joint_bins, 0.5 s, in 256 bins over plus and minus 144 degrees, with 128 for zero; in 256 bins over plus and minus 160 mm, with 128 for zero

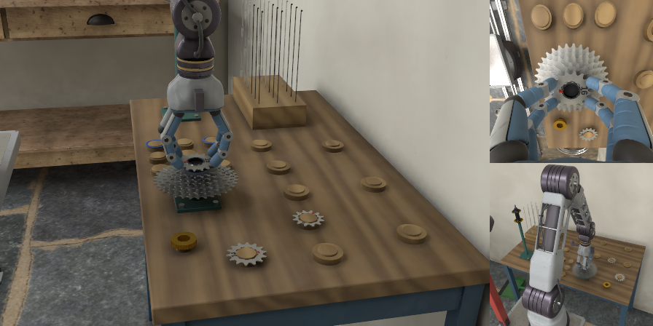R joints 1 23 128 3 29 -2, 727 3 92, -1 3 -100, 100 -2 -1, 44, tips 19 -29 146, 18 31 146, -18 30 146, -18 -31 147. Torso joints 320. Base. Camera 599 -937 519, 20 88 -42, 98 -22 1

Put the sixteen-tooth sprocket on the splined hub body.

128 129 128 126 127 130 59 128 127 128 128 129 128 128 129 128 128 127 128 128 128 128 128
